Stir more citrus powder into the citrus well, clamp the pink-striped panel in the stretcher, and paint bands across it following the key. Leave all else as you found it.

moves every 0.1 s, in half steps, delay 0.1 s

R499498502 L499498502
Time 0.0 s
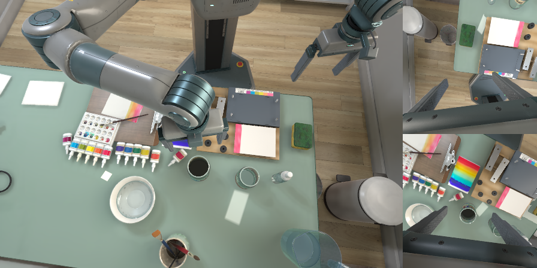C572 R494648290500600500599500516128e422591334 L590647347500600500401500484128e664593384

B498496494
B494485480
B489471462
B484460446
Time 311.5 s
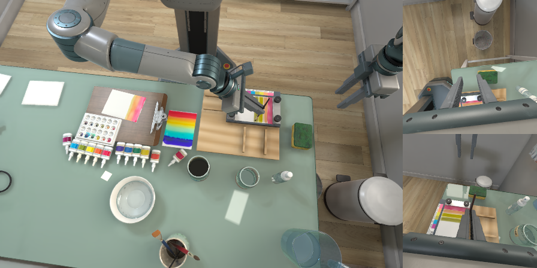C572 R549662323570571492488500401005e420604350 L610653328500600500491500400040e646596404

R499478504
hold
hold
hold
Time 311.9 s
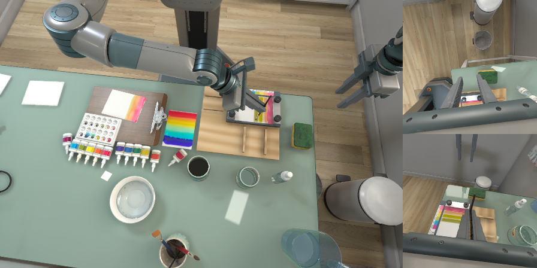C572 R549659323570571492488500401005e420602351 L610653328500600500491500400040e646596404

hold
R497476503
R493456496500502500500
R469436475500508503500
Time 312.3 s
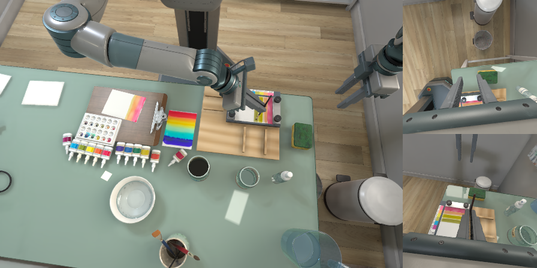C572 R549657323570571492488500401005e420600351 L610653328500600500491500400040e646596404

R441432446502516507500
R411436419504524508500
R391442403504528508500
R382448392502532510500
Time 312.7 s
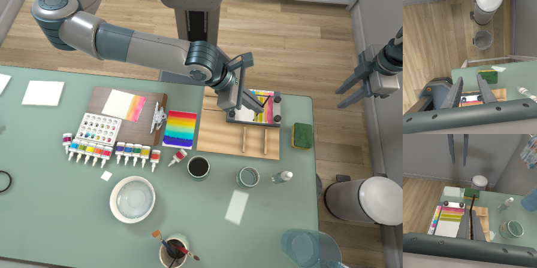C572 R541648315567573487480501402005e414594352 L610653328500600500491500400040e646596404

R377452388502532510500
R374456386502532510500
R373458387501532508500
R368466386501526506500e463490511
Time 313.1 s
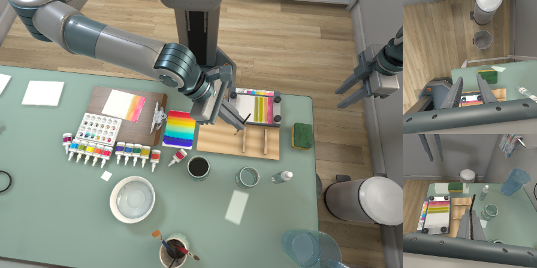C572 R523641298561576478465501406005e407590355 L610653328500600500491500400040e646596404

R370480390499518504500e469502506
R381514402500512503500e470530501
R403554420e479554493
R434598448e481574492
